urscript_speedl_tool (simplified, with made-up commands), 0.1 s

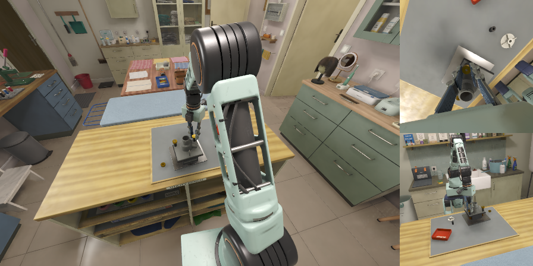R -30 531 536, -1 100 0, 89 0 -45, 22. Base. Camera 649, 0 69 72, 100 0 0

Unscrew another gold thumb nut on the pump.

speedl(in_tool([0.000, 0.000, 0.000, 0.00, 0.00, 0.00]), a=5)
rq_move(187)
set_base([0.000, 0.000, 0.00])
